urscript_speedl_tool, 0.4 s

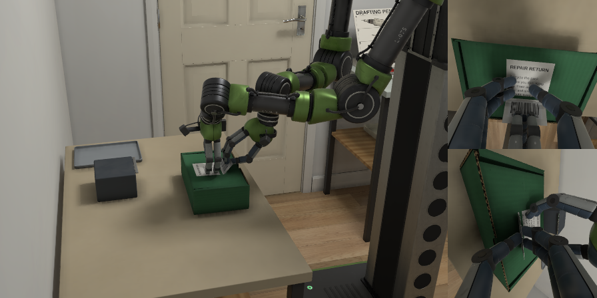R 16 656 1333, -73 67 -16, -65 -75 -14, 0, tips 0 -8 144, 12 5 147, -12 5 147. L -36 665 1314, -1 100 0, -21 0 98, 21, tips 0 19 145, 12 -18 146, -12 -19 147. Base. Camera 754, 0 42 91, 100 0 0

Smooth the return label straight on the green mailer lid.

speedl(in_tool([0.001, 0.012, -0.008, 0.00, 0.00, 0.00]), a=5) # right
rq_move(255) # right
set_thumb([0.000, -0.019, 0.008]) # right
set_index([0.000, 0.017, 0.007]) # right
set_middle([0.000, 0.017, 0.007]) # right
speedl(in_tool([0.000, 0.001, 0.006, 0.00, 0.00, 0.00]), a=5) # left
rq_move(209) # left
set_thumb([0.000, 0.000, 0.000]) # left
set_index([0.000, 0.000, 0.000]) # left
set_middle([0.000, 0.000, 0.000]) # left
set_base([0.000, 0.000, 0.000])
